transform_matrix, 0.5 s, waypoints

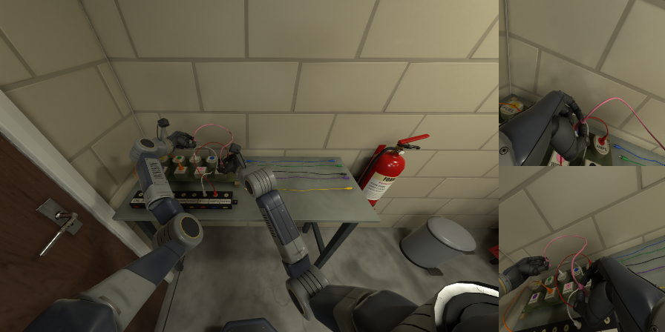R 599 64 213, 36 80 -48, 91 -42 -2, 1, tips 18 34 106, 19 57 108, 6 44 65, -10 42 57, -22 41 52. L 761 179 217, 37 -76 -53, -91 -41 -4, 1, tips 17 -35 106, 19 -57 108, 7 -44 65, -10 -41 58, -22 -42 53. Base. Camera 119 -6 626, 75 -6 -66, -8 -100 0
right matrix: 0.221 0.906 0.362 0.599 0.430 -0.423 0.798 0.064 0.876 -0.021 -0.483 0.213; gripper: 0.001; thumb: 0.018 0.034 0.106; index: 0.019 0.057 0.108; middle: 0.006 0.044 0.065; ring: -0.010 0.042 0.057; little: -0.022 0.041 0.052
left matrix: 0.188 -0.909 0.372 0.761 -0.496 -0.415 -0.763 0.179 0.848 -0.041 -0.529 0.217; gripper: 0.001; thumb: 0.017 -0.035 0.106; index: 0.019 -0.057 0.108; middle: 0.007 -0.044 0.065; ring: -0.010 -0.041 0.058; little: -0.022 -0.042 0.053
base: 0.000 0.000 0.000

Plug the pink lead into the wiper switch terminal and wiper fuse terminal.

right matrix: 0.190 0.906 0.378 0.581 0.402 -0.423 0.812 0.066 0.896 -0.002 -0.444 0.121; gripper: 0.000; thumb: 0.018 0.038 0.105; index: 0.020 0.052 0.105; middle: 0.006 0.044 0.064; ring: -0.011 0.041 0.058; little: -0.021 0.041 0.052
left matrix: 0.184 -0.910 0.372 0.762 -0.475 -0.414 -0.777 0.176 0.860 -0.034 -0.509 0.138; gripper: 0.000; thumb: 0.018 -0.037 0.104; index: 0.020 -0.053 0.106; ring: -0.011 -0.042 0.058; little: -0.021 -0.042 0.052
